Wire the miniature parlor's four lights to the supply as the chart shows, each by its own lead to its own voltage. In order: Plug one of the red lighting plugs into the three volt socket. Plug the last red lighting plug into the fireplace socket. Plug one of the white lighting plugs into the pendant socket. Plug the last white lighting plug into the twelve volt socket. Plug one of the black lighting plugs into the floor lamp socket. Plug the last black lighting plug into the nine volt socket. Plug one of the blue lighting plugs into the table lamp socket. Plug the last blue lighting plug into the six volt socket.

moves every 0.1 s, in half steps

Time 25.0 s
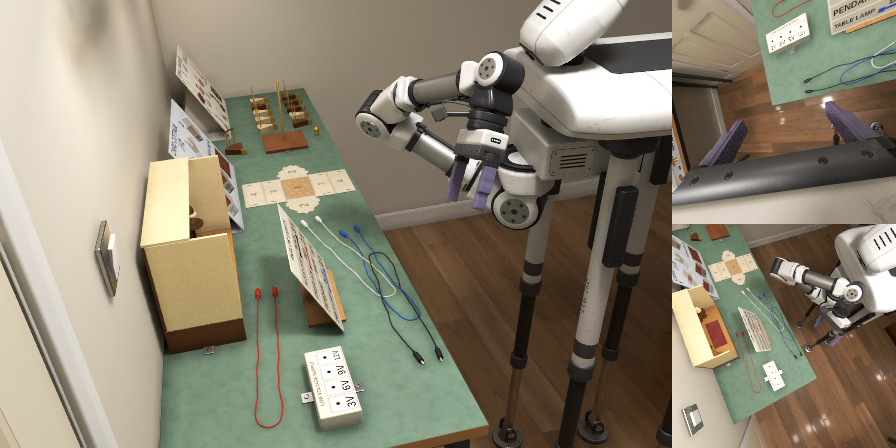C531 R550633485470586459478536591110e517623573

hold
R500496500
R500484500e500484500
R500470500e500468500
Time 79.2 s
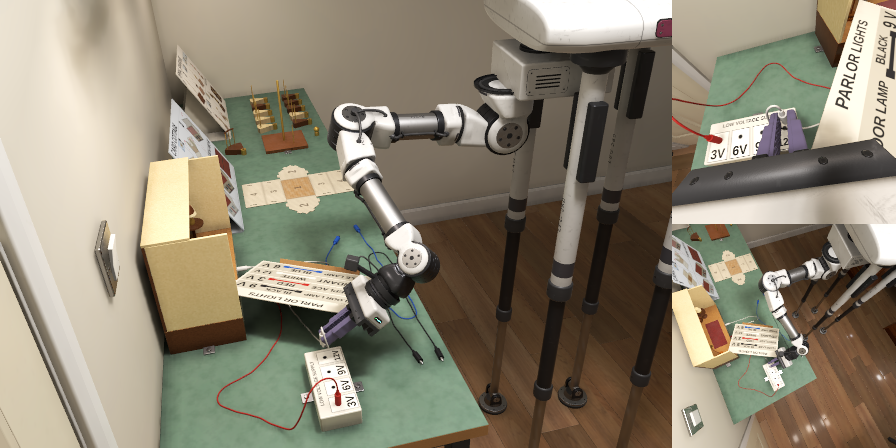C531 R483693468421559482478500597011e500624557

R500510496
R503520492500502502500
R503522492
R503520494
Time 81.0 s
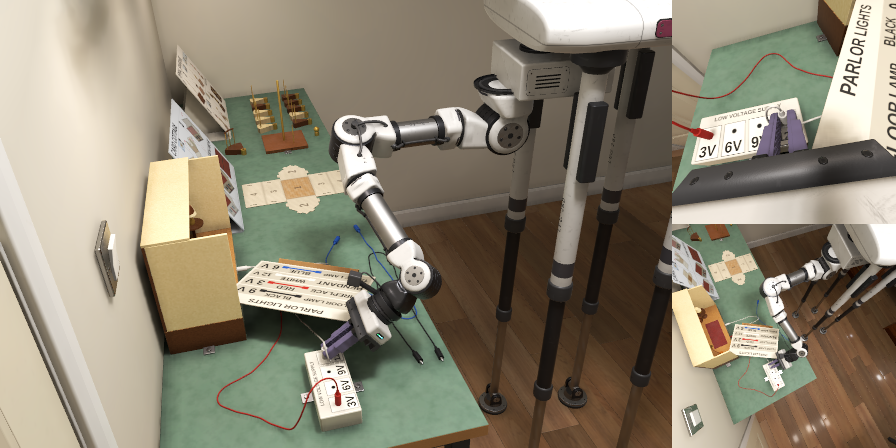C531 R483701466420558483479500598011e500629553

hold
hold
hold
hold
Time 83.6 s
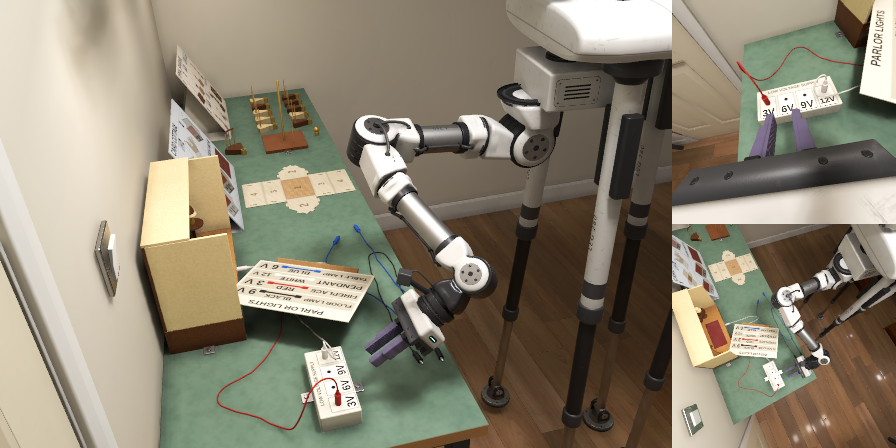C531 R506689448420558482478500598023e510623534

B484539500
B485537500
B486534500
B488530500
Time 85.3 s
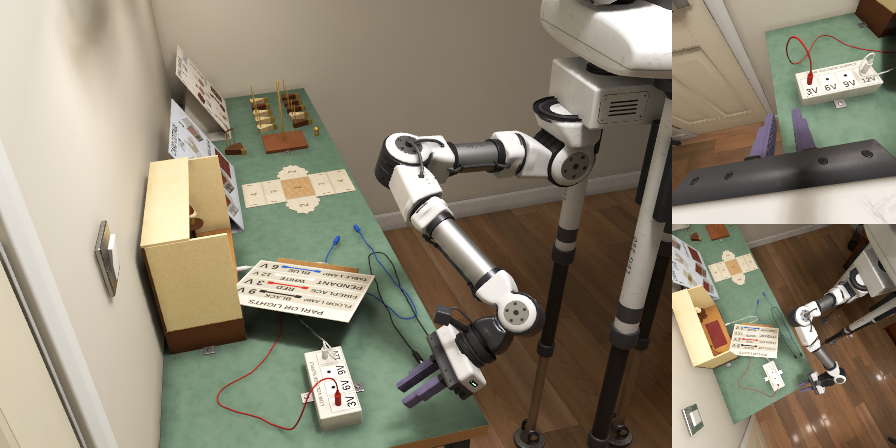C531 R517689427421560489481491598023e524622508

R489500539546514498500
R485500553552514498500e523462464
R483500563556516499500e523460468
R480498571558516497500e518480471
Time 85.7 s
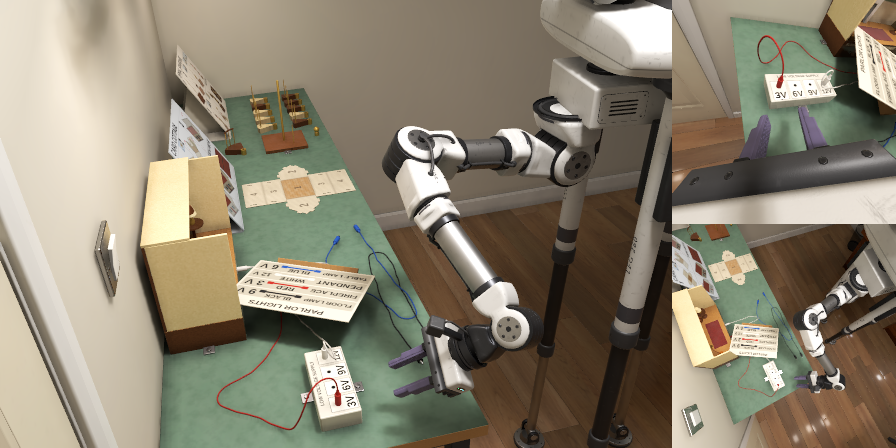C531 R514689438422559521490455589040e528616501

R477502576556516497500e518478475
R477500578556516497500e516482479
R477498578556516499500
R475500580554516499500
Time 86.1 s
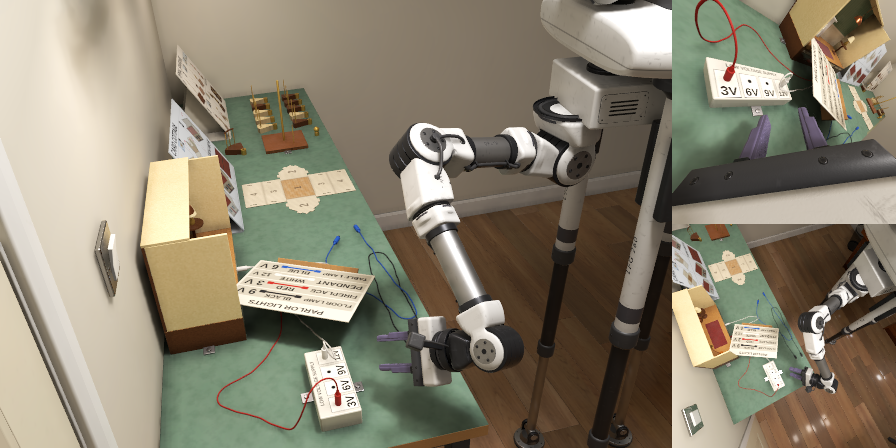C531 R509689455427544552498422563040e531614497

R473500580554516499500e510502481
R476502574552516496500e521492468
R476500566546514498500e523490468
R477500554534510499500e514498479
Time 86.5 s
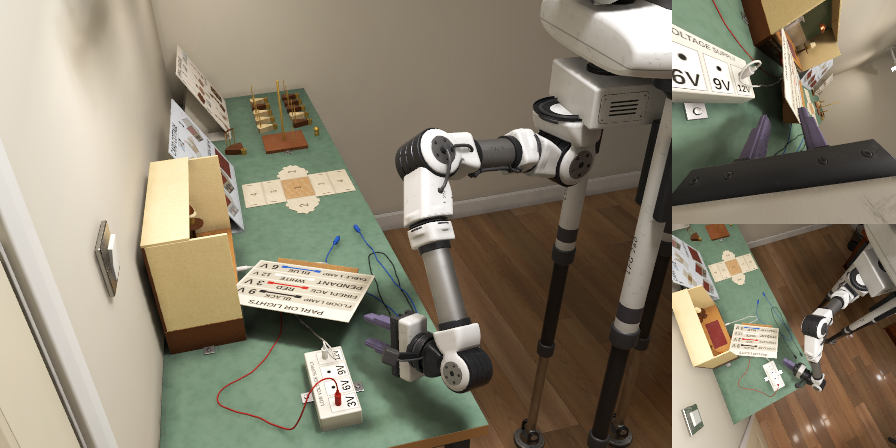C531 R504690471435521573501404528040e534613491

R482500541520506500500e505500492
R488502525e498500504
R493502511502500500500e495500508
hold
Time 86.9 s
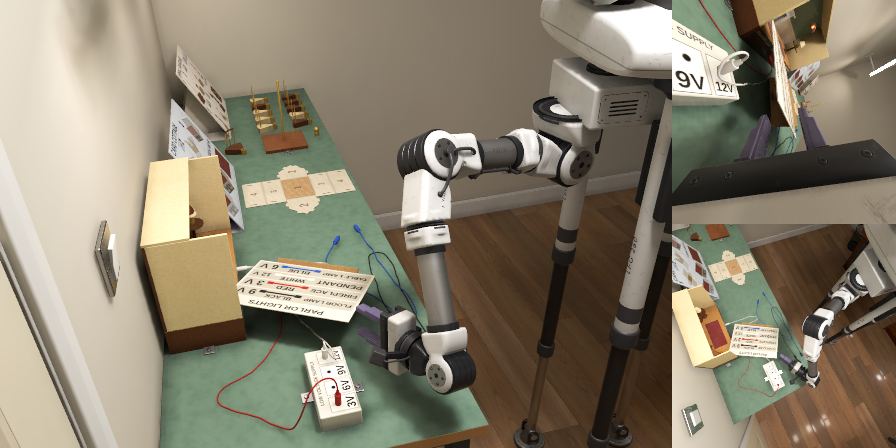C531 R501690477437514576502402519040e534613491

hold
R500500500
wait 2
R491502511
R482506523
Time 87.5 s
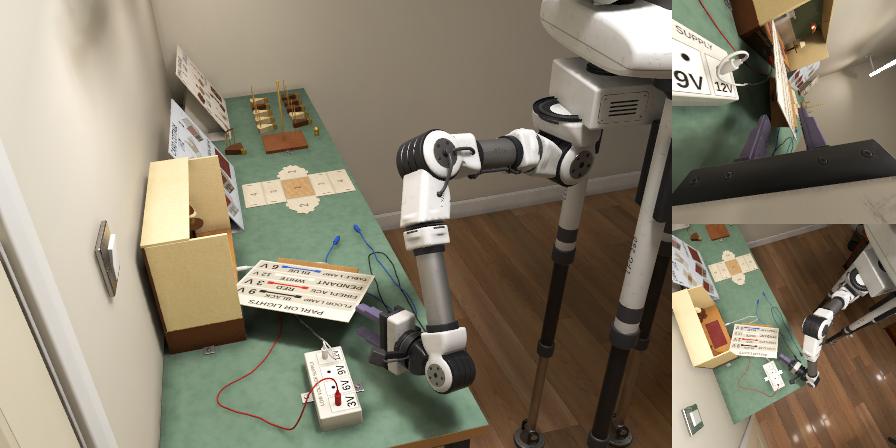C531 R500690478437514576502402519040e534613492

R473508534
R469508537
R471508536
R475506530
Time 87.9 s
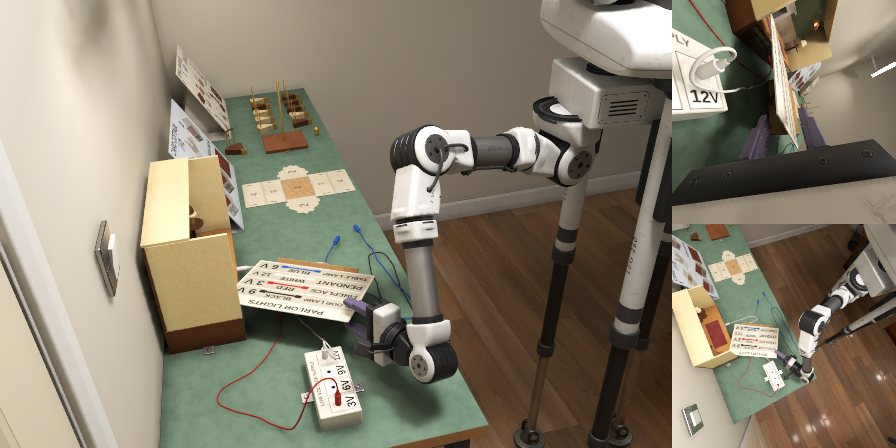C531 R494692486437513576502402519040e531613497

R482504521
R489502515
R493502507
hold
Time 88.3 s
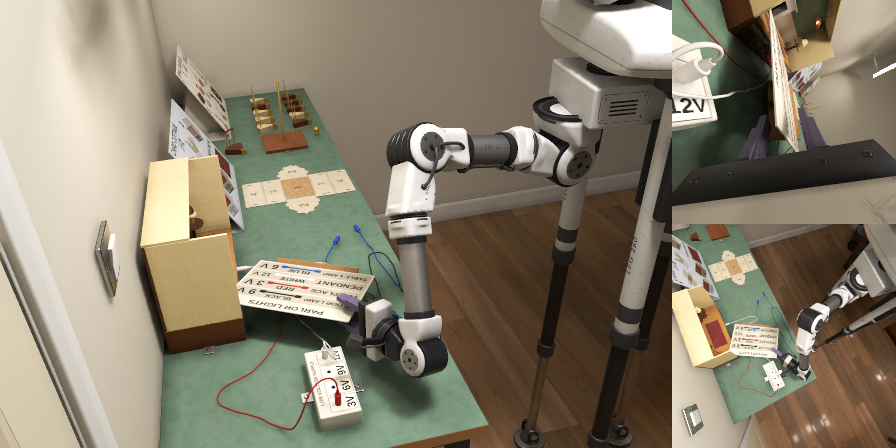C531 R491693489437514576502402519040e530612499

hold
R502500500500500498460
hold
R500500500
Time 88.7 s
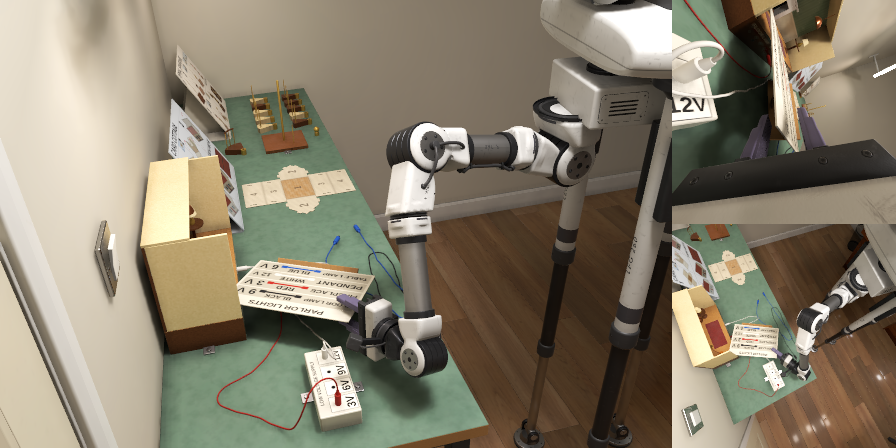C531 R491693490437514576501402519030e530612499

hold
hold
hold
hold
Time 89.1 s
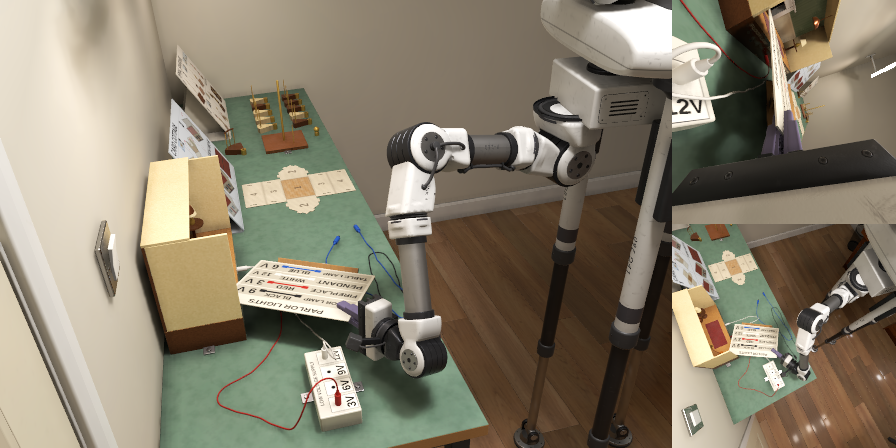C531 R491692490437512577502402518002e530613499

hold
R502496500492498497500
R503486506488498499500
R509474513482498500500e490468545
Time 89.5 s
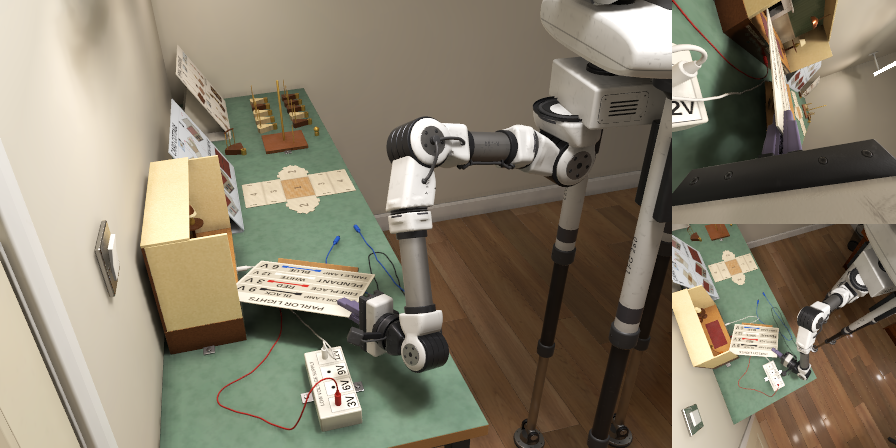C531 R491690491436515576504403522002e530610500

R514468519480498504500e485466563
R520462528475498506500e493454564
R523460536475498510500e496454568
R525462538475500512500e496464576
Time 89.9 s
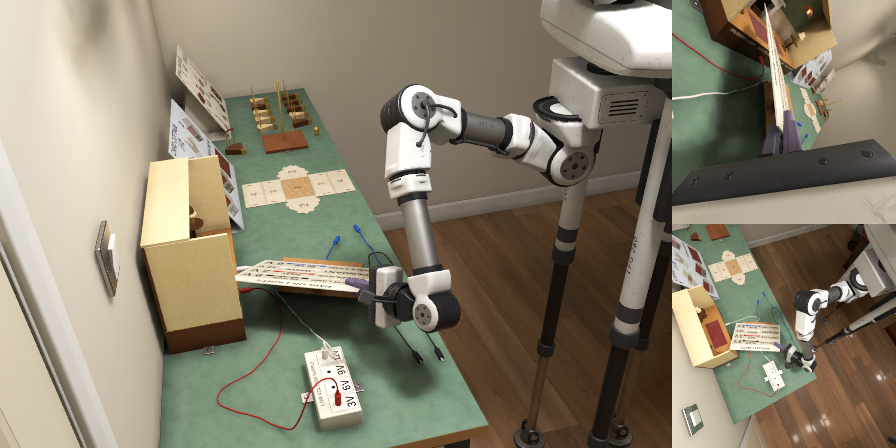C531 R496682497433526570508409541002e528601515

R523466540473502512500e500464572
R521468542473502512500e499472578
R518470544473504512500e501478580
R514474545471508512500e510474573
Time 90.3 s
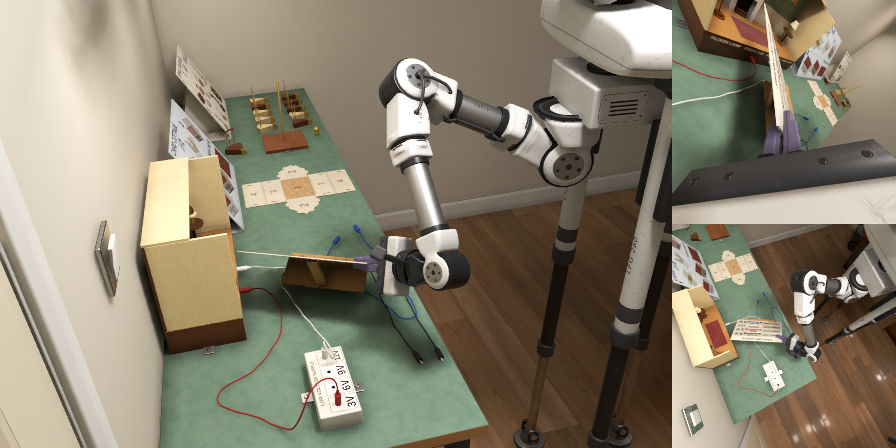C531 R500675506432536564515422560002e529594532

R510476545471510512500e514474571
R508478545471510512500e513484579
R506482547471510512500e515492586
R504488549473510512500e517496584
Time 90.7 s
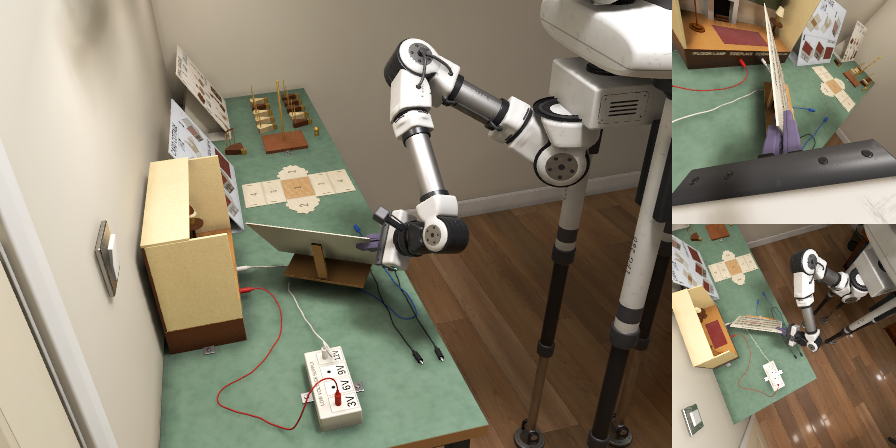C531 R502671516434545560526439575002e532590550

R504492549475508512500e517500580
R503494540479506508500e514512573
R503498532485504507500e509522563
R500500522e505518539
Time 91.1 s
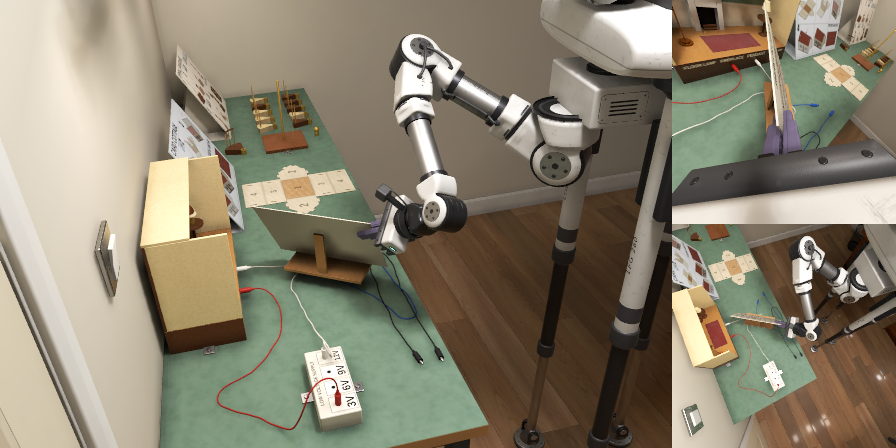C531 R503670525433550555532453582002e535592567

R499500510498500502500
R500498502
hold
hold
R500500500502500502500
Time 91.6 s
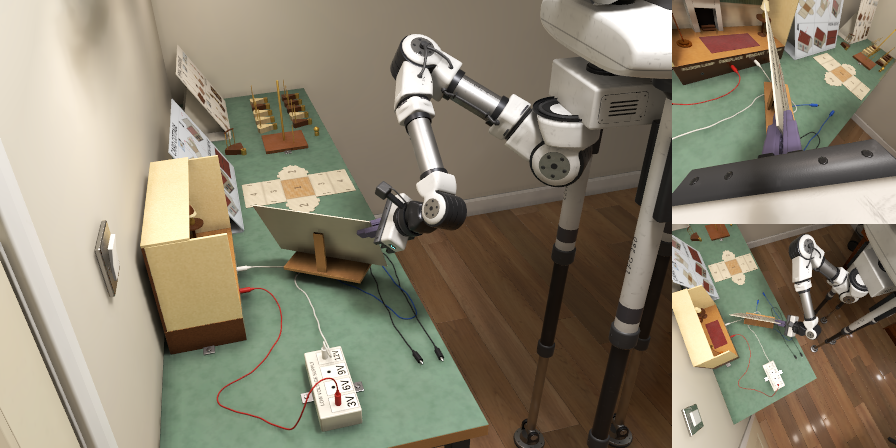C531 R503670525433550555532453582002e536593570

hold
hold
R497500516500504500500e500514520
R489500531500506500500e503528540
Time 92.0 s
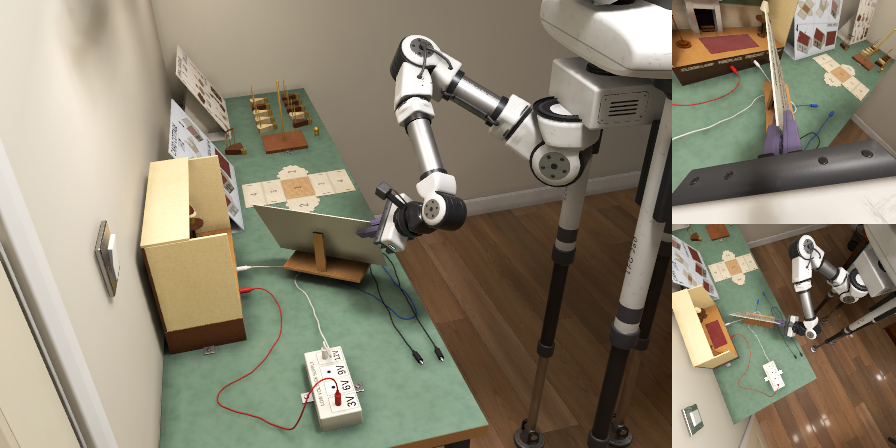C531 R502670526433550556533453582002e536594571

R482500551502508502500e514518549
R476498564502508502500e528500551
R473498578e540504570
R470498588502504500500e549514584
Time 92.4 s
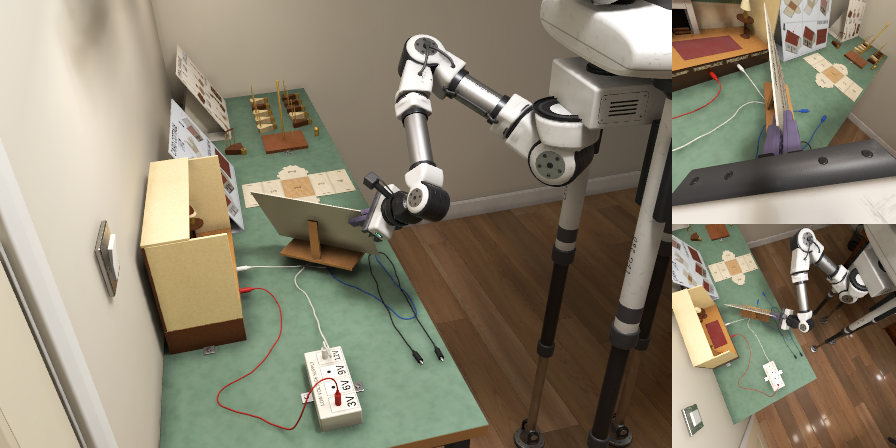C531 R497670540436549559537453580002e542597584

R472500594502500500500e561524589
R474500594500496502500e572528592
R478500594500492502500e584534595
R480498593502488500500e593542590
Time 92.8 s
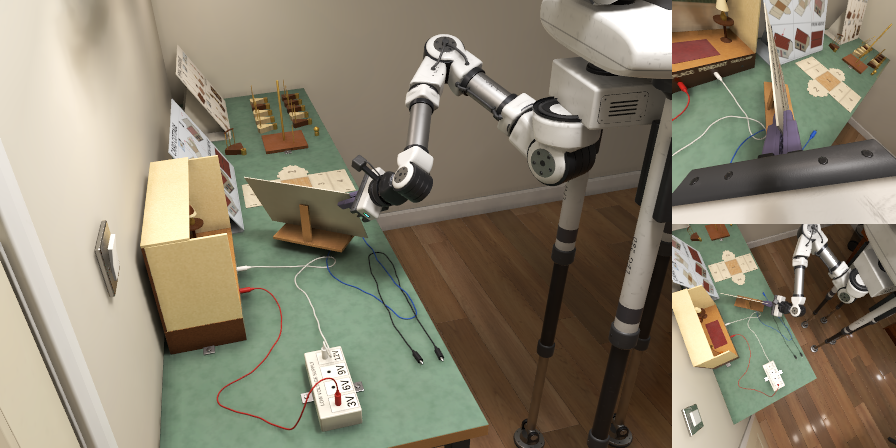C531 R491670561434550557535453581002e558603604

R480498593502486500500e602536579
R480498593502486502500
R480500593502486502500
R480504591500486500500e601530545
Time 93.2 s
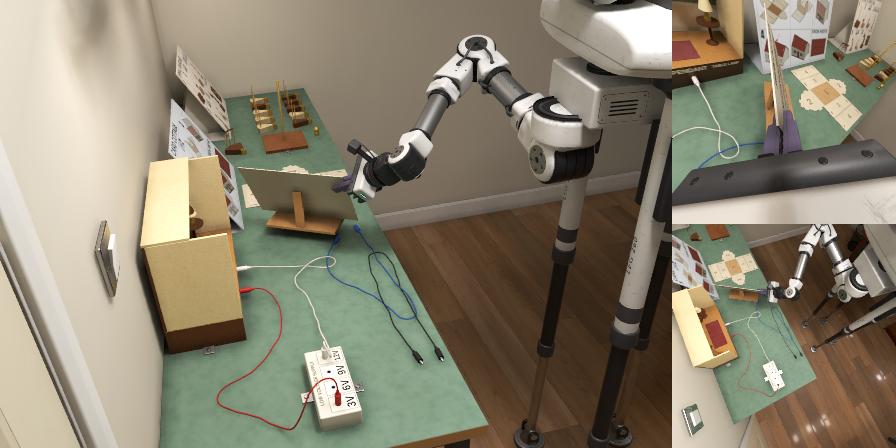C531 R487670581428549549526453584002e580607618

R481512585500488500500e583544537
R484522573502490500500
R488532551
R491534529
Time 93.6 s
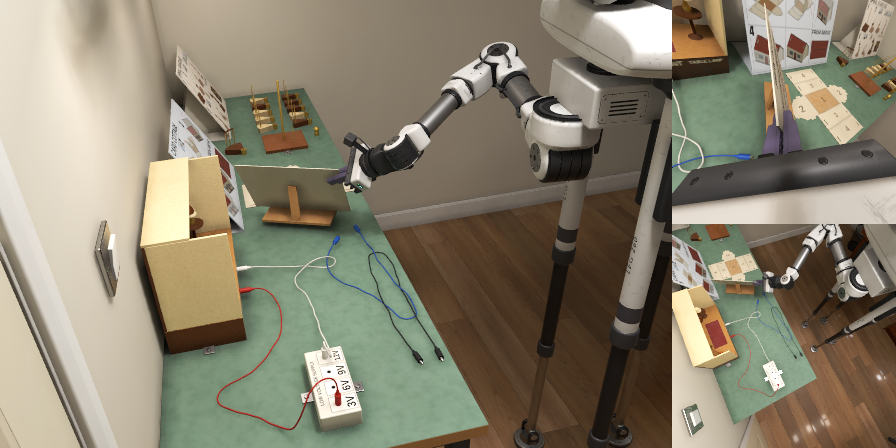C531 R483675597425549544519452586002e594615624

R497528512500500502500
R500516502
R500508498
hold
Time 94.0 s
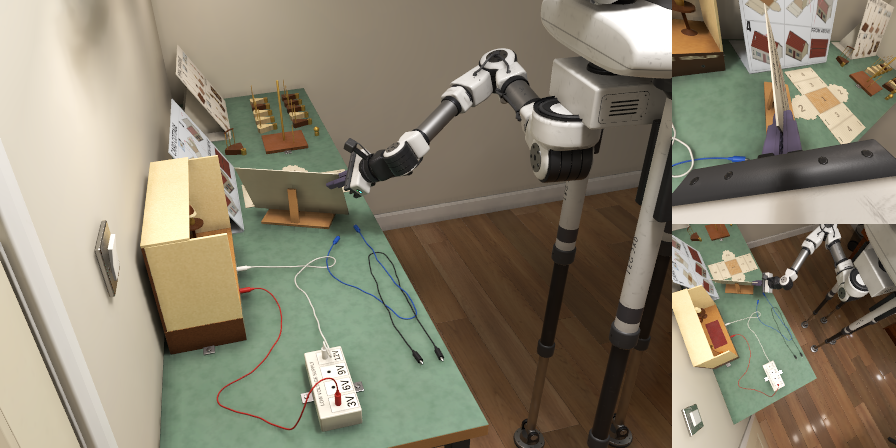C531 R483678598424547544520452586002e594618625

R500508500
hold
R500500500500500500500
hold
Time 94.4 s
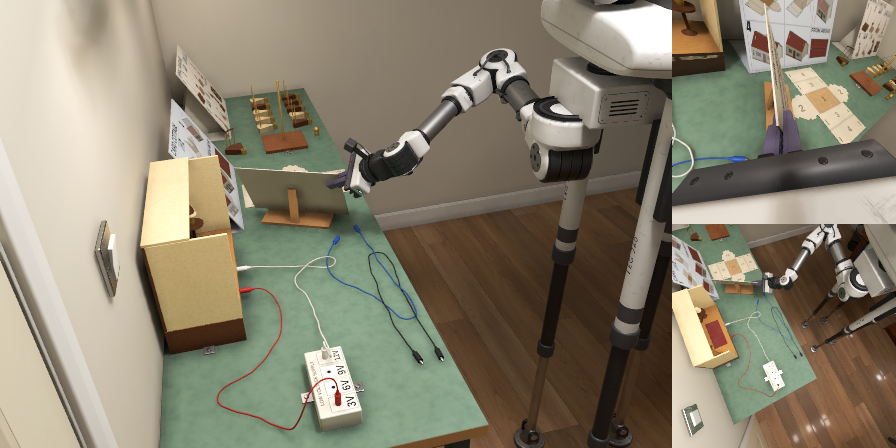C531 R483678598424547544520452586002e594618625

hold
hold
R498502500500500500529
hold
hold
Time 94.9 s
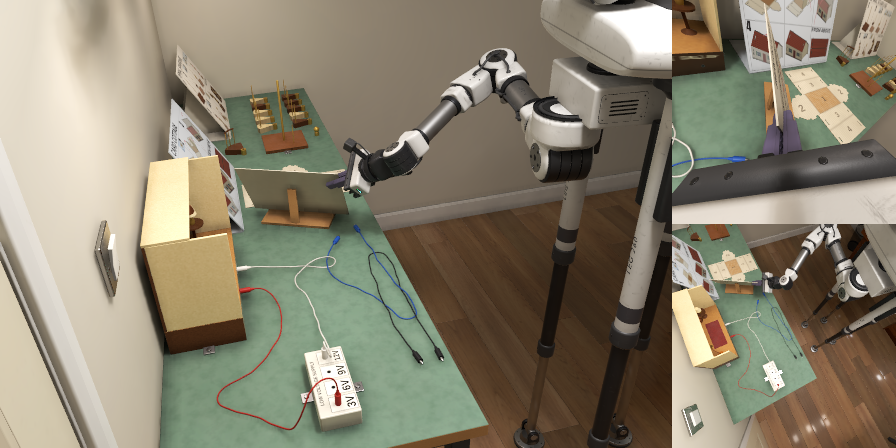C531 R483678598424548544520452586002e594618625

hold
hold
hold
hold
hold
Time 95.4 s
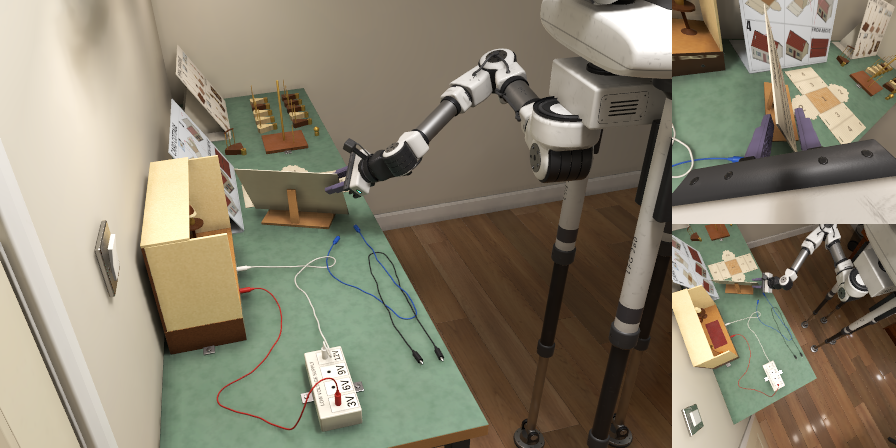C531 R483678598424548544520452586031e594618625

R513486487498500498496
R526470474
R539450463498500498500
R548440452498498498500
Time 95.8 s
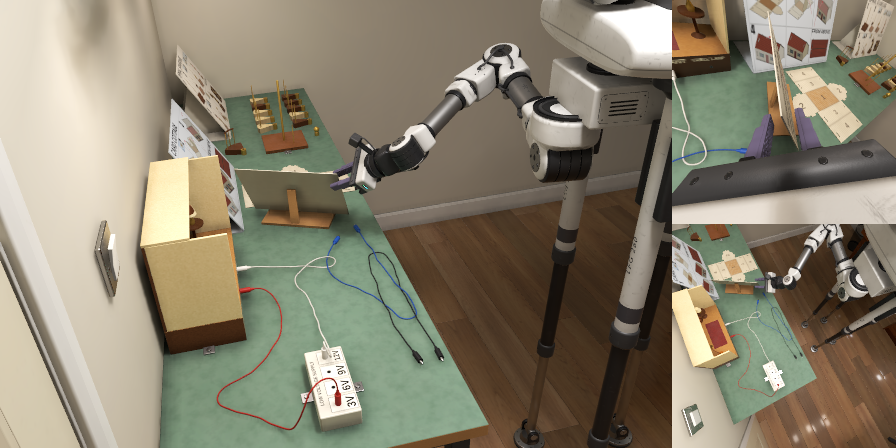C531 R488672593425549544519453586027e597614624

R552446432491492487500e530472497
R551464418484482475500e528484496
R544492409483474466500e510506503
R536516405483470462500e484510501
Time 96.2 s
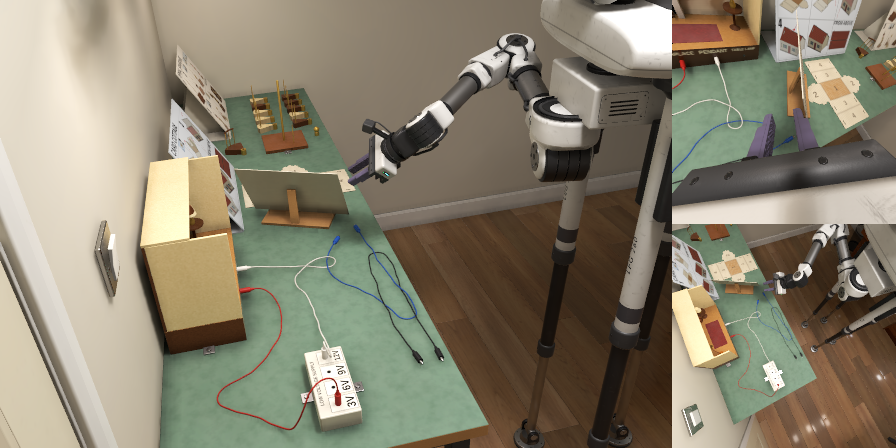C531 R499664577429564530501459591027e602610624

R531530400485466459500e462498495
R528536402489464459500
R526538402495460463500
R526538404499458468500
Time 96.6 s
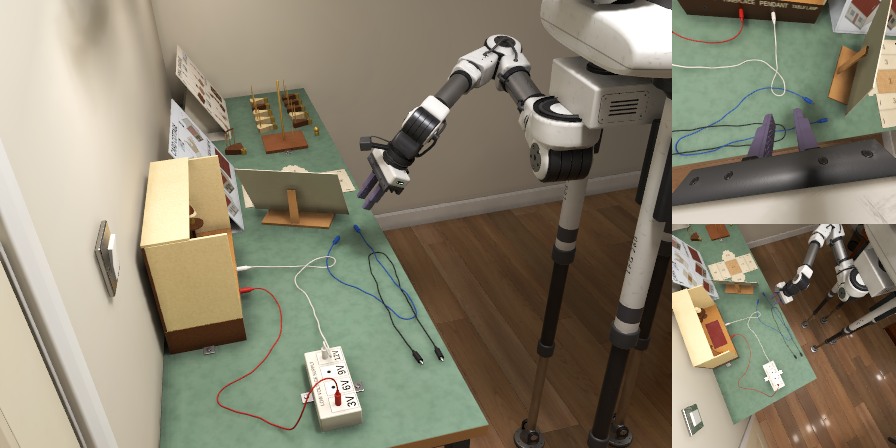C531 R505671555446584508466470589027e591609622

R526540404500456472500
R526540404502454478500
R526540404503450484500
R526538406503448488500
